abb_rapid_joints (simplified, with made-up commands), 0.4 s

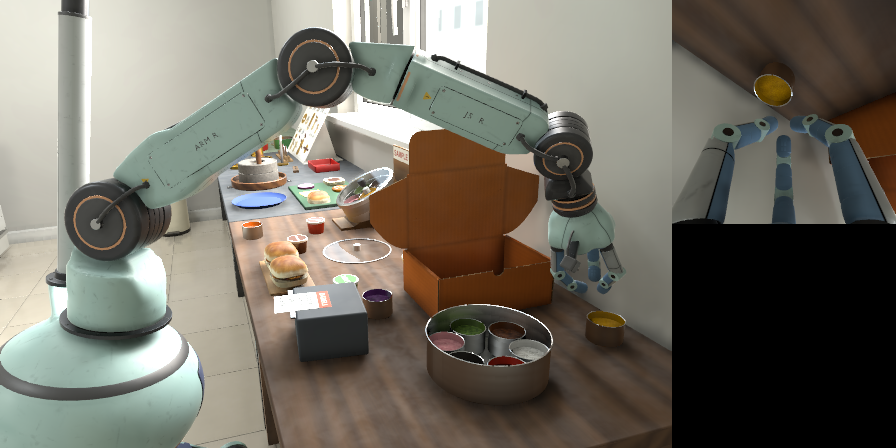R joints 37 43 63 28 47 -139, 589 -380 90, 41 0 -91, 5 100 2, 17, tips 0 -17 147, 14 8 147, -14 8 146. Torso joints 167. Base. Camera -127 -826 444, 47 83 -30, 86 -51 -5
MoveAbsJ [37.4,43.1,63.4,28.3,47.5,-138.8], v10, fine, tool0;
g_MoveTo 16.9;
Set_thumb [0.0,-16.6,146.8];
Set_index [14.4,8.3,146.6];
Set_middle [-14.0,7.7,146.4];
Set_torso [167.2];
Set_base [0.0,0.0,0.0];

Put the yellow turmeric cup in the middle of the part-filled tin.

MoveAbsJ [37.3,44.1,64.1,30.0,45.7,-142.8], v40, fine, tool0;
g_MoveTo 17.1;
Set_thumb [0.0,-16.8,146.8];
Set_index [14.6,8.5,146.6];
Set_middle [-14.2,7.7,146.3];
